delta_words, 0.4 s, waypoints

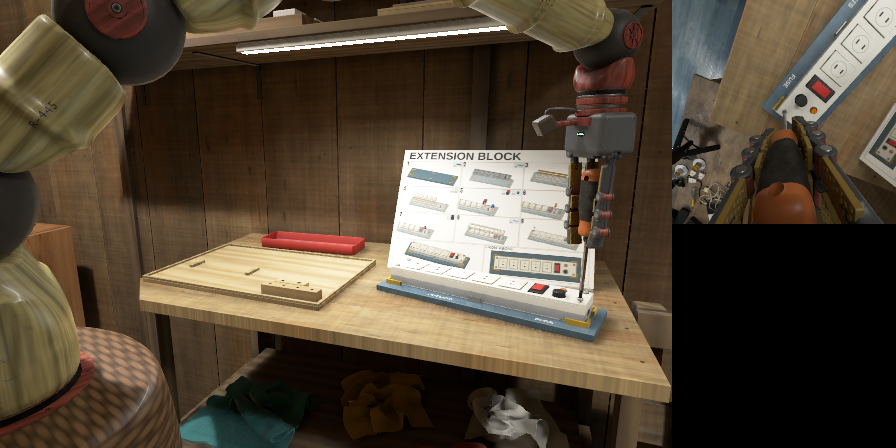R 382 170 673, 1 100 0, -5 0 100, 27. Base. Camera 1130, 0 21 98, 100 2 0

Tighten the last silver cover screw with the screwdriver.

R left 3 down 2 near 3 cw 54 close 27 B500500500
